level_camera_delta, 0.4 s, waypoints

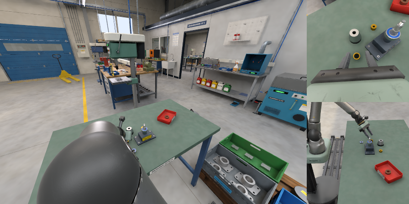R -174 501 505, 3 73 68, 100 0 -5, 46. Camera 568, 0 45 89, 100 0 0

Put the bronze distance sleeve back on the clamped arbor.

R493549512500499500500
